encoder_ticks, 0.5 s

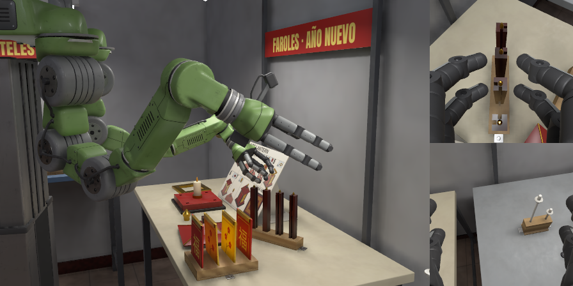R joints 46 -16 79 75 72 -107 95, 545 -450 438, 87 0 -50, 0 -100 1, 126, tips 18 -74 147, 18 74 147, -18 74 147, -18 -74 147. L joints 14 -8 63 53 72 -97 62, 636 157 232, 52 -57 -64, -74 -68 0, 29, tips 18 23 147, 18 -23 147, -18 -22 147, -18 22 147. Torso joints 784. Base. Camera 267 -1170 576, 15 98 -17, 99 -15 -2
2568,1865,2944,2902,2869,836,3126,126,18,-74,147,18,74,147,-18,74,147,-18,-74,147,2202,1956,2765,2646,2871,945,2751,29,18,23,147,18,-23,147,-18,-22,147,-18,22,147,784,0,0,2048

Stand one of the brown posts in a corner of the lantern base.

2568,1866,2944,2902,2868,836,3126,126,18,-74,147,18,74,147,-18,74,147,-18,-74,147,2198,1967,2743,2638,2862,969,2730,29,18,23,147,18,-23,147,-18,-23,147,-18,23,147,784,0,0,2048
